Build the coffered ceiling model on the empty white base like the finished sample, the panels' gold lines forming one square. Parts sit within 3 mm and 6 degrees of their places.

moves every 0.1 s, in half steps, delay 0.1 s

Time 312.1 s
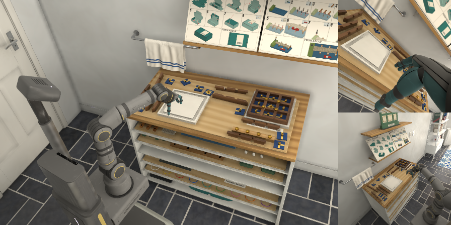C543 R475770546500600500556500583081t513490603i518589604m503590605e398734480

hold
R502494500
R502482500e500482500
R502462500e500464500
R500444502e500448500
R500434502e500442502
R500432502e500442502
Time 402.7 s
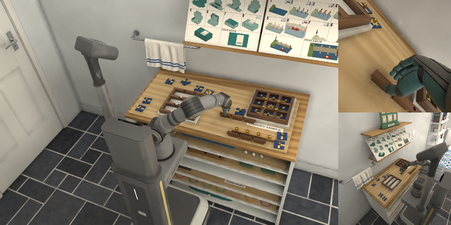C543 R548821585500600500542500591024t513521604i518558605m503558605e498735505

R580498463e532546476
R564512473e529542485
R539514483e519528494
Re510514498
R507504496498502498500
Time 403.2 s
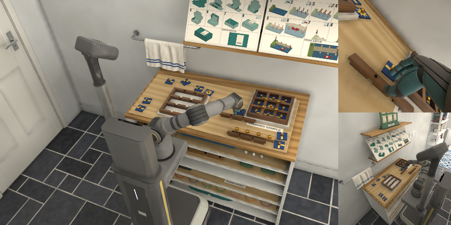C543 R561819578499600501542500591027t513520604i518559605m503559605e503743501

hold
hold
R500500502500500500500
hold
hold
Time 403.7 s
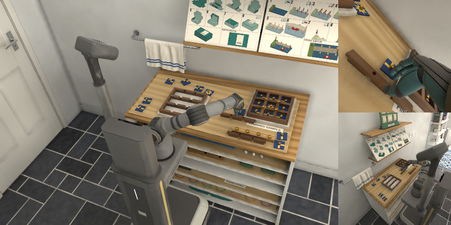C543 R562820578500600500543500590027t513520604i518559605m503559605e503743501

R500514502
R498528502500498500500t500503500i500498500m500497500
R498540502t500505500i500496500m500495500
R498542502t500505500m500495500
R500532500t500504500i500496500m500495500
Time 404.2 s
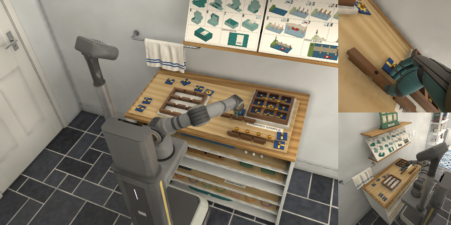C543 R562823578500600500542500591022t513522604i518557605m503557605e504744501

Rt500502500i500496500m500495500
Rt500498500i500496500m500495500
Ri500496500m500497500
Ri500496500m500501500
Ri500495500
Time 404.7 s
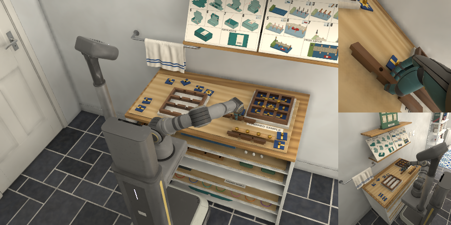C543 R562827578500600500542500591015t513523605i518551605m503550606e506746502

Rt500501500i500498500m500499500
Rt500504499i500500499
Rm500497499
hold
Ri500498500
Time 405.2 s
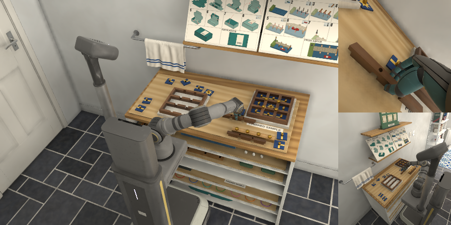C543 R562827578500600500542500591014t513523604i518550605m503550605e506746502

Rm500499500
hold
hold
R498480500
R495458503
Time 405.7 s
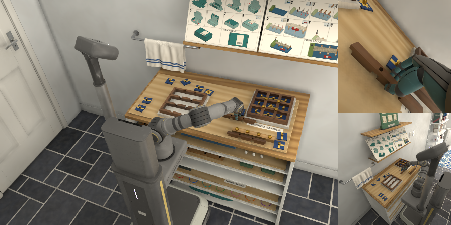C543 R562827578500600500542500591014t513524604i518550605m503550606e506746502

R476432512500502500500e472464494
R460420522502506500500e459446501
R452432523500518500500
R454456523500534500500
R454478523500544500500
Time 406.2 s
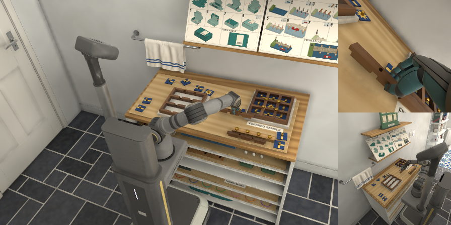C543 R557816580500600500545499589014t513524604i518550605m503550606e500739502

R447490527500550500500
R437494531500552500500
R430496535500554500500
R426494535500554500500
R425492538500554500500
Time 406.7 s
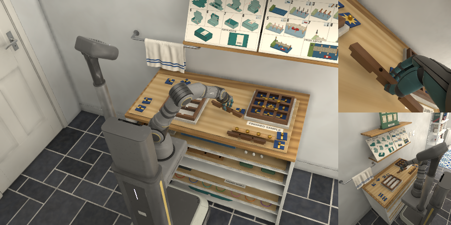C543 R546814586500600499570501571014t513524604i518550605m503550606e485723519

R423490538502554500500
R423490538502554498500
R423492538502554498500
R423494540502556498500
R423494540502556498500
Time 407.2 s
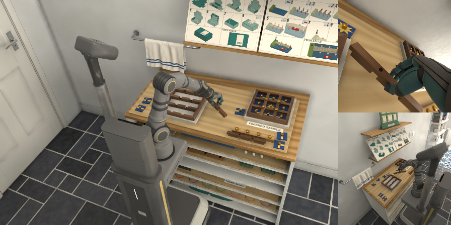C543 R531813592500600499591500542014t513524604i518550605m503550606e468718532

R423496540502554498500
R423496538500554498500
R421498539500554500500e502512534
R421498539500554500500e507514539
R422498536500554500500
